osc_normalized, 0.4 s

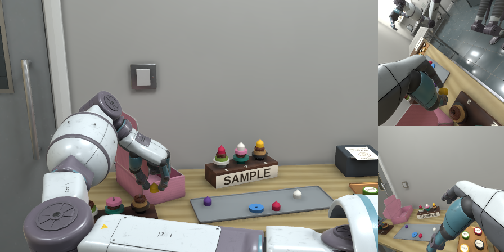R 634 -30 310, 7 78 -63, 94 15 29, 119, tips 21 -14 152, 30 130 154, 6 130 155. L 633 606 115, 31 -4 -95, 8 100 -2, 10, tips 22 -36 153, 24 -77 155, 9 -55 85. Base. Camera -534 402 660, 95 9 -31, 8 -100 -2

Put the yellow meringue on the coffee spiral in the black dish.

[0.000, 0.000, 0.000, 0.000, 0.000, 0.000, -1.00, 0.000, 0.000, 0.000, 0.000, 0.000, 0.000, 0.000, 0.000, 0.000, 0.089, 0.245, -0.033, 0.006, -0.004, -0.026, 1.00, 0.000, 0.000, 0.000, 0.000, 0.000, 0.000, 0.000, 0.000, 0.000, 0.000, 0.000, 0.000]
